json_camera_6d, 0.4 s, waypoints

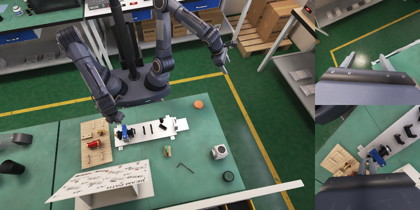R -229 98 1018, 5 49 87, 92 32 -24, 8. L 392 -220 1013, 58 50 64, -32 87 -38, 74. Base. Camera 1049, -6 -49 -87
{"right": {"position": [-0.229, 0.098, 1.018], "rotation": [0.399, -0.808, 0.433, 0.916, 0.323, -0.239], "gripper": 0.008}, "left": {"position": [0.392, -0.220, 1.013], "rotation": [0.747, -0.014, -0.665, -0.322, 0.867, -0.380], "gripper": 0.074}, "base": [0.000, 0.000, 0.000]}

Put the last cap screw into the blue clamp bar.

{"right": {"position": [-0.204, 0.109, 1.030], "rotation": [0.164, -0.862, 0.479, 0.984, 0.112, -0.136], "gripper": 0.000}, "left": {"position": [0.392, -0.220, 1.013], "rotation": [0.747, -0.014, -0.664, -0.322, 0.867, -0.381], "gripper": 0.074}, "base": [0.000, 0.000, -0.001]}
